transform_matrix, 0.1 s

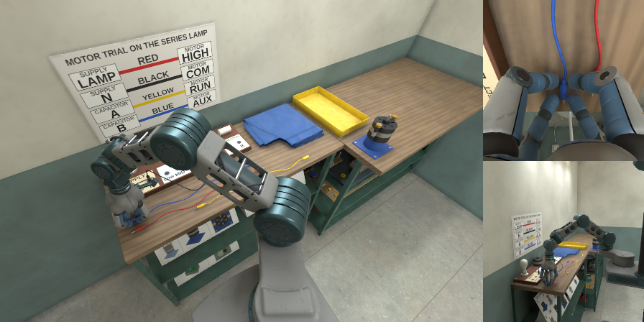R 527 295 24, -2 12 -99, -77 63 9, 25, tips 0 -22 157, 22 0 157, 0 22 157, -22 0 157. Base. Camera 11 129 749, 60 -29 -74, -44 -90 0
matrix: -0.633 -0.774 -0.021 0.527 -0.770 0.627 0.119 0.295 -0.080 0.091 -0.993 0.024; gripper: 0.025; thumb: 0.000 -0.022 0.157; index: 0.022 0.000 0.157; middle: 0.000 0.022 0.157; ring: -0.022 0.000 0.157
base: 0.000 0.000 0.000

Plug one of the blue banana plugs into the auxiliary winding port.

matrix: -0.632 -0.774 -0.019 0.527 -0.770 0.626 0.120 0.296 -0.081 0.091 -0.993 0.021; index: 0.022 0.000 0.158
